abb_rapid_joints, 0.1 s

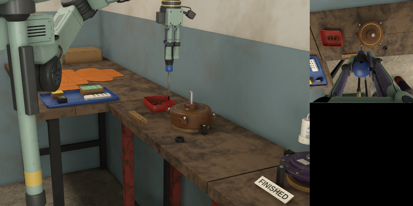R joints -37 117 70 100 58 104 -45, 630 -154 1050, -2 1 -100, -45 -89 0, 31. Torso joints 603. Base. Camera -400 -1068 1282, 69 66 -28, 69 -72 0
MoveAbsJ [-37.0,117.2,69.6,100.2,58.2,103.8,-45.3], vmax, fine, tool0;
g_MoveTo 30.7;
Set_torso [603.3];
Set_base [0.0,0.0,0.0];

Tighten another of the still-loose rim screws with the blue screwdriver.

MoveAbsJ [-37.5,117.5,69.9,100.1,57.6,103.1,-71.7], vmax, fine, tool0;
g_MoveTo 21.7;
